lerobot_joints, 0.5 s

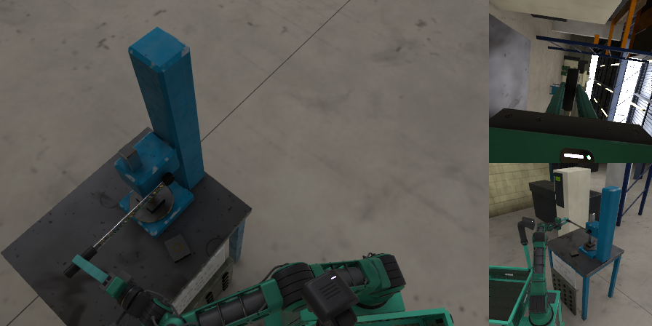R joints -98 47 7 64 52 -15 -78, 344 880 304, 60 80 -4, 3 3 100, 27. Camera 66 482 1382, 46 -8 -88, -10 -99 4
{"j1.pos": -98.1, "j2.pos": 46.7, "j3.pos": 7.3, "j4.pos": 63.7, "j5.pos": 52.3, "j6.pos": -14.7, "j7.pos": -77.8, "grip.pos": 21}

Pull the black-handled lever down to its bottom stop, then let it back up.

{"j1.pos": -98.5, "j2.pos": 50.8, "j3.pos": 5.2, "j4.pos": 70.6, "j5.pos": 53.6, "j6.pos": -16.6, "j7.pos": -85.5, "grip.pos": 0}
